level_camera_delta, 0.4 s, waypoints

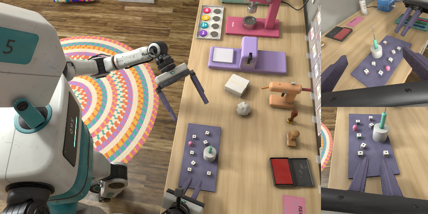R 34 1052 346, 32 61 72, 91 1 -41, 25. L 31 942 594, 43 49 -75, -87 0 -50, 128. Base. Camera 1111, -7 84 54, 100 9 0

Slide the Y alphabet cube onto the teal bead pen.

R555499530504473499500 L500500500 B500500500
